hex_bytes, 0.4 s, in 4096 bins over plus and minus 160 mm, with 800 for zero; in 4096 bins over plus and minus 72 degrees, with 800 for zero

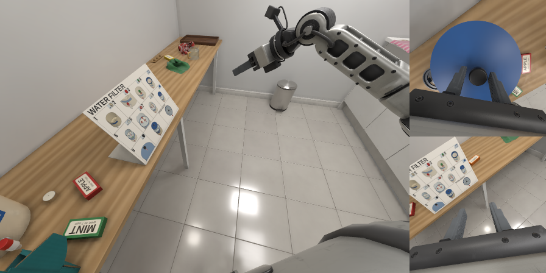R 122 212 507, -55 65 52, 69 0 72, 47. L -686 277 105, -9 98 16, 86 0 51, 44. Base. Camera 576, 0 73 69, 100 0 0

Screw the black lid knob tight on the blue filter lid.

80080080080080080093980180B7EC7FC6EF7F7990800800800
